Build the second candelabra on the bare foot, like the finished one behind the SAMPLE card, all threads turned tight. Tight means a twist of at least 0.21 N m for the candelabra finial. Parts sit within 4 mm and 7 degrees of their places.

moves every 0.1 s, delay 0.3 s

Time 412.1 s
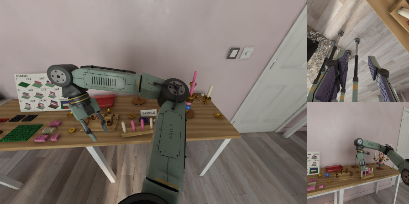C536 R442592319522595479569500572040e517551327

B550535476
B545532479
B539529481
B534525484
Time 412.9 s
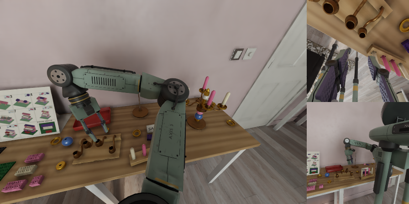C537 R442592319523595479569500572040e517551327

hold
hold
hold
hold
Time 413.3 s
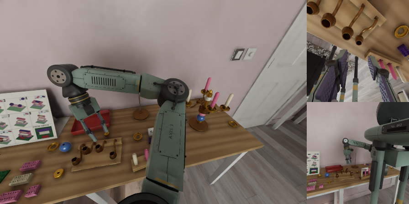C537 R442592319523595479569500572040e517551327

hold
R505505514498493497500e498494498
R510511528496487495500e494494499
R512513534495485493500e491497501
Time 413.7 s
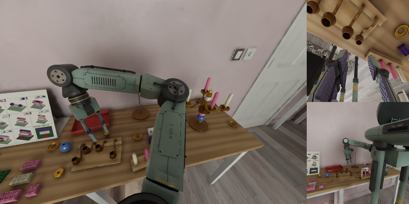C536 R442592319523595479569500572040e517551327

R512513534495484493500e489494500
R512512534496483493500e487489498
R512512535497483492500e484485496
R512513535497483492500e483487497
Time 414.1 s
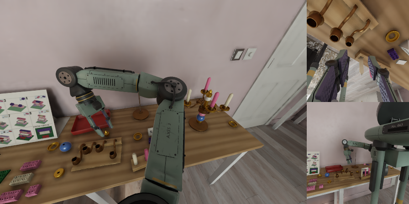C536 R445595328532592478557500582040e514549327

R512513535498483492500e483490498
R512513534498484492500e483494499
R512512535499484492500e484498500
R511512535499483492500e486502502
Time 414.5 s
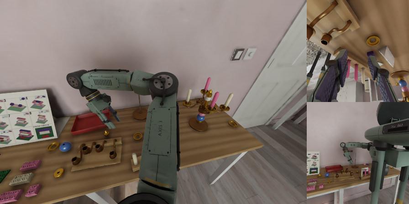C536 R451601343547587482536500593040e508545326

R511513535500483492500e488506504
R511513535501483492500e490507504
R511513534501483492500e492507503
R512513535501484492500e493507503
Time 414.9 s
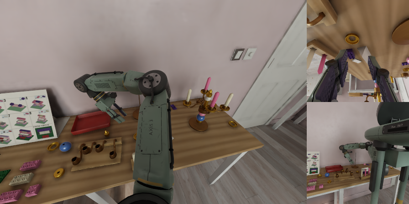C536 R456606357560580492513501599040e501544326

R512513536502483491500
R511513535503483492500
R510513534503483492500
R510513534503484492500
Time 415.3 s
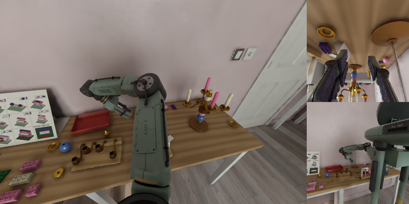C536 R461611372569572507489501599040e497547328

R509512532503485493500e499503501
R507510525503487495500
R505506517502491497500
R503504509501495498500
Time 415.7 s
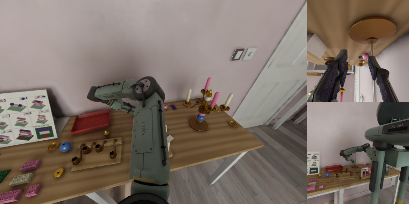C536 R466616387574562526467500594040e496550329

hold
hold
R499500500
R502501501500500500484
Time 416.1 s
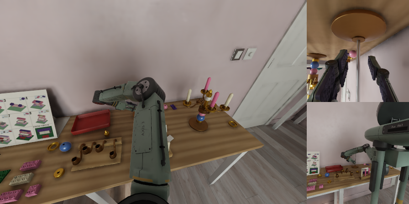C536 R469619395573557537455501589040e496551330

R512509506
R522517511
R521517511
R514511508
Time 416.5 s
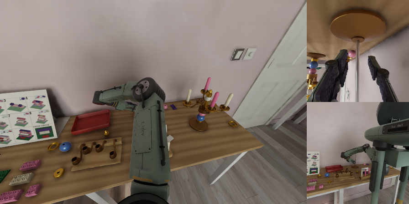C536 R469619395573557537454500589038e497551330

R506505503
hold
R500500500
R500500500501500501476
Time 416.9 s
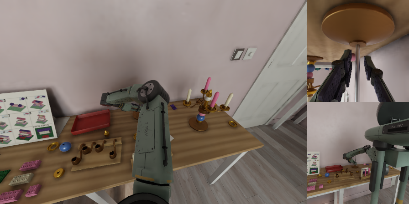C536 R476625399573557537454501589024e501554331

hold
R500500500500500500500
hold
hold
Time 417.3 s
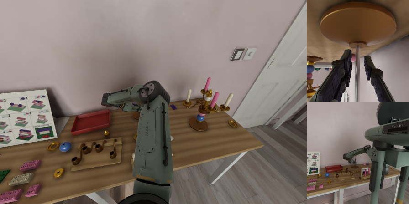C536 R477626399573557538454500589022e502555331

hold
hold
hold
R500496500e499494498
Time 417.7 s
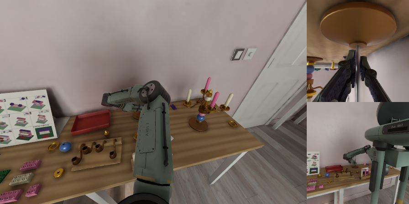C536 R477626399573557537454500589007e501555331

R500492498
R502491493
R503491487
R503492483
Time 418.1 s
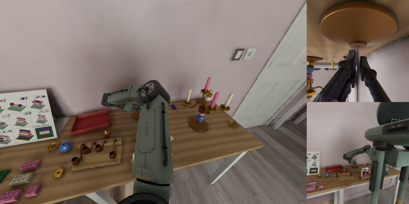C537 R477626399573557537454501589007e501554330

R503494482
R503491482
R502492484
R500495489
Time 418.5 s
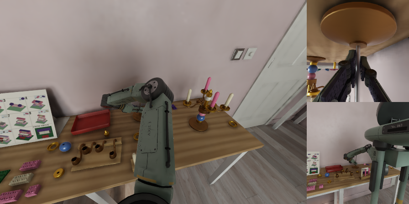C537 R478625393572558538454500589007e504551329

R500500494
R499501497e498500501
R499500499e497500501
R499498499e498499500
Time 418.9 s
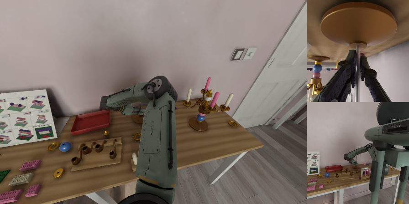C537 R479624388573558538454500589007e507549328

Re499498499
hold
hold
R500500500501500500529
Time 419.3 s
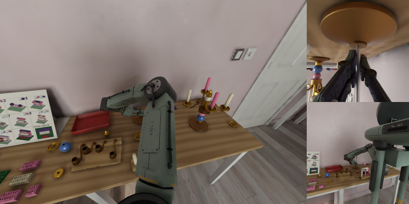C537 R479626388573557537454500589007e506550328

hold
hold
hold
hold
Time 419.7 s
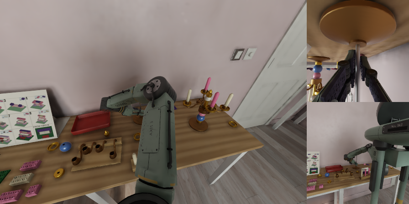C536 R479626388573557538454500589014e506550329

R501501499
hold
hold
hold
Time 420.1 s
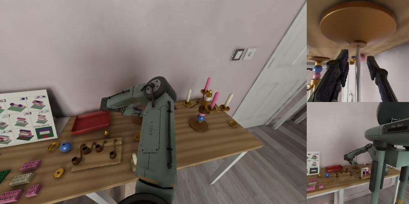C536 R479626388573557538454500589036e506550329

hold
R487488494
R475477486
R468473479499500501500e484486495
R468478474498500503528e486486495
R467480469497500506500e491487495
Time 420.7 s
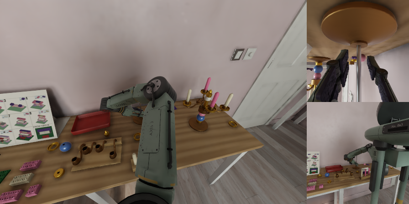C537 R478625387573557538454500589036e506549328

R466482464495500508500e494488495
R466482463494500509500e495489494
R466482463494500510500e494490495
R466483463495501510500e493492496
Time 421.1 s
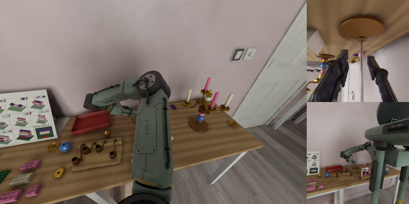C536 R464615377570561537454499589039e500544326

R465482462495501510500e491492496
R465483463494500510500e491494496
R465483462494500510500e490494496
R465482462494501510500e488495497
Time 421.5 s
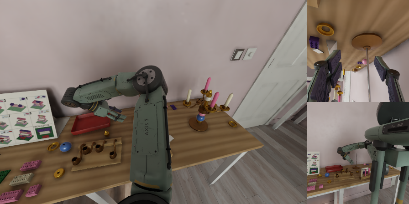C536 R449607361560573532454500589064e498539324

R464482462494501510500e487495497
R465483463495500510500e487503501
R465485462495500510500e485511505
R464490461494500510500e483510504
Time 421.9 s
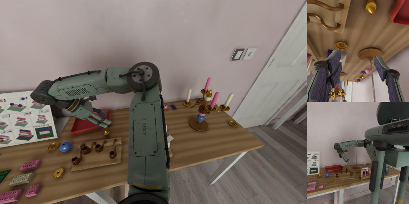C536 R434599345549583526454500589064e493536322

R464497462494500510500e481506501
R464508462494500510500e480507501
R466519464494500510500
R469530467494500510500
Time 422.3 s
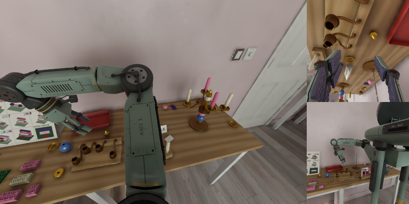C536 R419593329536591519454500589064e487538323

R473537471495500510500
R476543474495500511500e492523509
R478543477494500511500e494523508
R479544478494500510500e494525508
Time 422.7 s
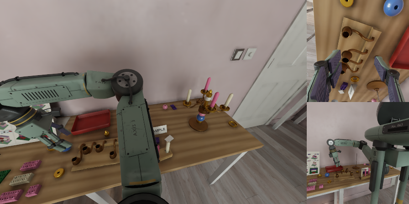C536 R404599313523597512454500589064e479543325

R480542479495500509500e495526508
R484533484496500508500e496521506
R489523488497500506500
R495512495
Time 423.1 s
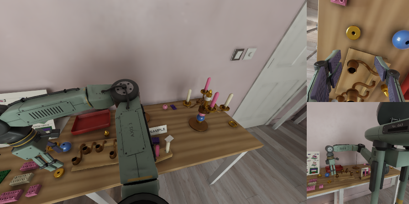C536 R393620302507600504454500589064e474556329

R498504498
R500500500500500501500
hold
hold
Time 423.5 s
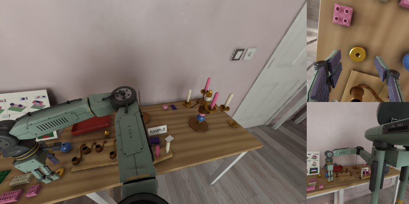C536 R389628298501600500454500589064e473560330

R500512501500500500486
R500523501
R501523500
R501515500
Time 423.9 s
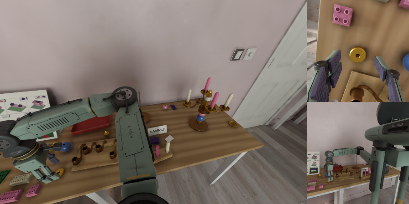C536 R389628297500600500454500589064e474560330

R500507500
hold
hold
R500499500500500500477
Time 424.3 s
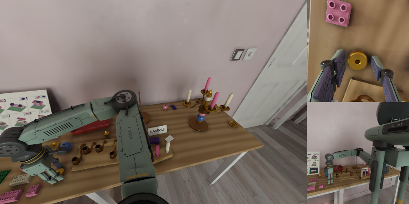C536 R390636298500600500454500589050e473565331

hold
hold
hold
hold
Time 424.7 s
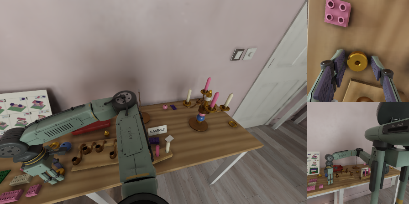C536 R389637298500600500454500589049e473565331

hold
hold
hold
R500488500e501490498
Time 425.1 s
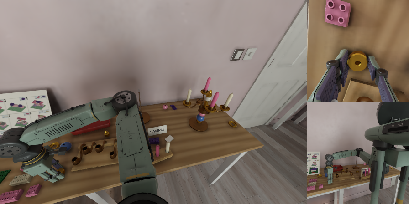C536 R389637298500600500454500589036e473565331

R500473500e503484497
R501459500e504480496
R502452502e506478495
R508451509e513478496
R516456517e522482499
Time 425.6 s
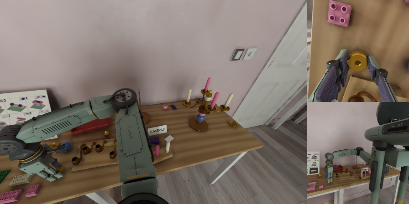C536 R390631298500600500454500589036e474561330

R525463527e531486501
R530471533e536491502
R533478536e538495502
R534481537e538497501
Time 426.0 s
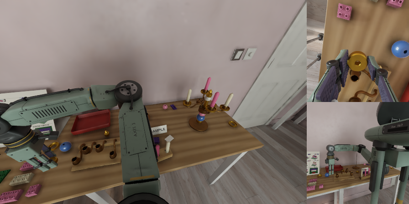C536 R393611301499600500454499589036e479553329

R534483537e537499499
R534484537e535500498
R535483537e532500497
R535483537e531500496
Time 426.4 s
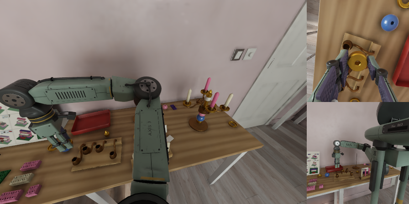C536 R407601316499600500454500589036e496550329

R535483538e529498494
R534484538e525499494
R535483538e523499494
R535483538e520499494
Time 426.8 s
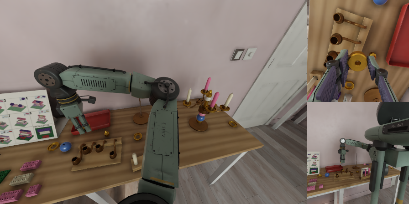C536 R422594332499600500454500589036e511550328

R534483537e517498494
R534483537e513498495
R535483538e511497495
R535483537e510497495
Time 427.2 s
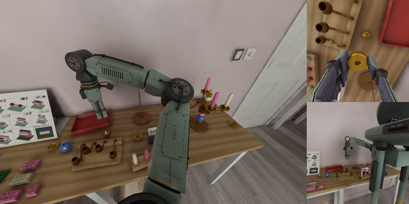C536 R437586348499600500454500589036e521550325

R534483537e506496496
R533483537e502495497
R533483537e499495498
R531484534e496494499
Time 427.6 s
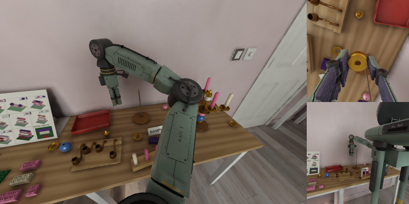C536 R452579364499600500454500589036e526549323

R524488527e495495500
R517492519e495496500
R508496509
R503498503
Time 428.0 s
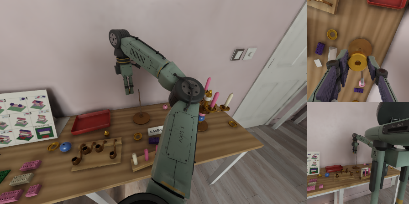C536 R466572379499600499454500589036e526548322

hold
hold
R510502506
R520504511
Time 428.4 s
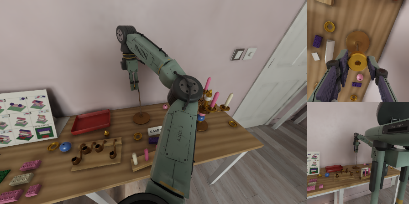C536 R471570384500600500454500589036e525546322

R518506510
R509505505
R503506502
R501507501
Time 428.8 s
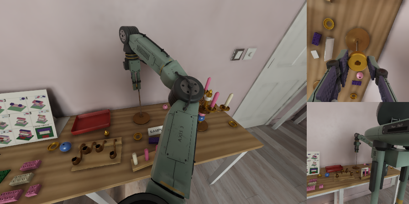C536 R475571387500600500454500589036e526547322

R501512500
R500516500501500499507e507505500
R499520500503500493500e504501499
R498517499507500486500
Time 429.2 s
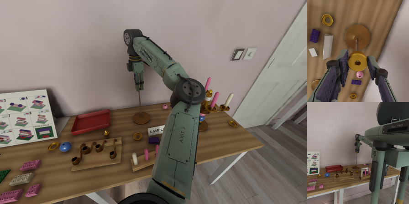C536 R478573388500600500454500589036e528549322

R497516499509500483500
R497516499509500483500
R498516499509500483500
R498517499509500483500
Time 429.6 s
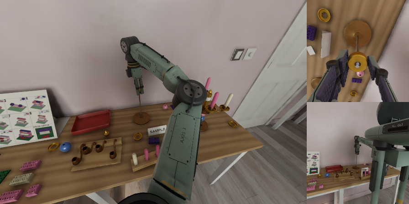C536 R478581388510599505454500589037e529550322

R498516499509500483500e488494502
R497517499509500484500e486494502
R497517499509500484500
R498519499508500485500
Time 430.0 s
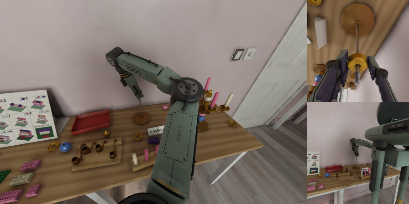C536 R477588387535592518454500589037e526548323

R498526500505500490500
R499534500
R500540501e501517507
R500539501e501516506
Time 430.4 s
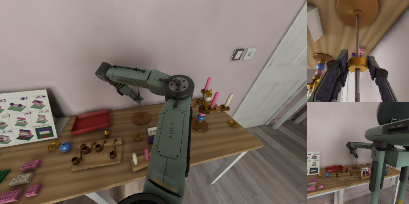C536 R476595387556578529454499589037e520547324

R499539500e501518506
R499539500e501520506
R499538500e499519506
R499536500
